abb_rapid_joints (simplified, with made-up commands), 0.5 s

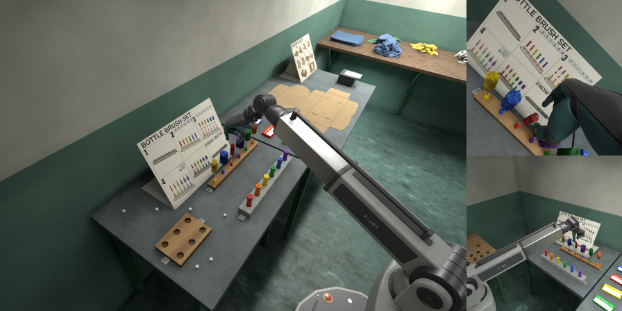R joints 17 102 239 16 -69 -27, 828 -170 173, -1 0 -100, 99 16 -1, 18, tips 15 21 122, 15 74 123, 6 36 87, -9 32 78, -18 32 70. Torso joints 503. Base. Camera 353 583 874, 39 -64 -66, -82 -57 6
MoveAbsJ [16.8,102.1,239.0,16.2,-69.3,-27.4], v10, fine, tool0;
g_MoveTo 18.4;
Set_thumb [15.0,21.3,121.6];
Set_index [15.3,73.7,122.8];
Set_middle [5.9,35.8,86.8];
Set_ring [-8.6,31.5,78.2];
Set_little [-18.2,32.4,70.4];
Set_torso [503.4];
Set_base [0.0,0.0,0.0];

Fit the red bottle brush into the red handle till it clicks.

MoveAbsJ [16.8,99.0,231.1,16.8,-66.2,-28.9], v80, fine, tool0;
g_MoveTo 18.2;
Set_thumb [15.1,21.3,121.7];
Set_index [14.9,74.2,123.5];
Set_middle [5.8,35.7,86.9];
Set_ring [-9.2,31.9,77.5];
Set_little [-17.5,32.8,70.9];
Set_base [-0.1,0.1,0.0];
